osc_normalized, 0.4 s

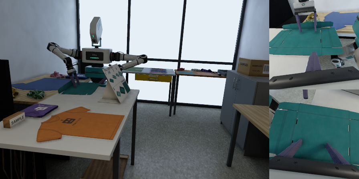R 423 -96 25, -4 34 -94, 99 13 0, 110. L 322 119 37, 24 -75 -62, -95 -31 0, 0. Base. Camera 2278 708 480, -96 -11 -24, -12 99 4

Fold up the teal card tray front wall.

[-0.004, 0.001, -0.060, 0.000, 0.000, 0.000, -0.72, -0.053, 0.082, -0.156, -0.084, -0.034, 0.026, 1.00, 0.000, 0.000, 0.000]
